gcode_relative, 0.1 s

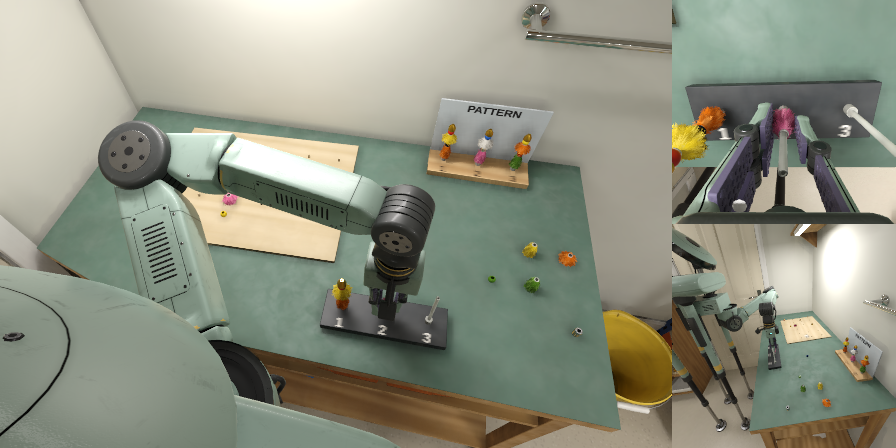R 486 -157 72, 0 0 -100, 0 -100 0, 21. Base. Camera 178 -151 738, 56 15 -82, 22 -97 -2

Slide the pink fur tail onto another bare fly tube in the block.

G91 G1 X0.2 Y0.2 Z-2.9 A0.0 B0.0 C0.0 S0.0
